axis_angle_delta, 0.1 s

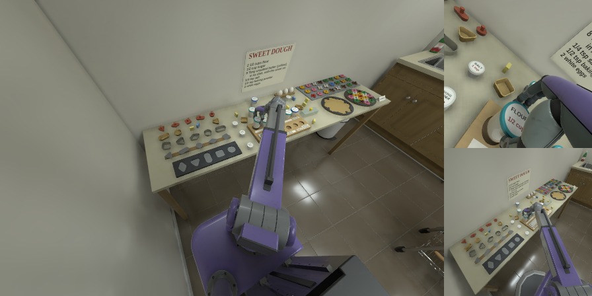R 601 -438 100, -1 0 -100, 100 -5 -1, 50, tips 15 13 122, 24 78 123, 6 77 123, -8 30 72, -17 31 65. Base. Camera 22 136 811, 53 -27 -80, -45 -89 0

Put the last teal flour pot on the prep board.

position: 0.0 0.1 0.0; rotation: -0.74 0.36 0.57 0.1; gripper: 3.4; thumb: -0.1 0.8 -0.1; index: -0.1 -0.5 0.0; middle: 0.0 -0.7 -0.1; ring: 0.0 -0.1 -0.5; little: 0.1 0.0 -0.3
base: 0.0 0.0 0.0
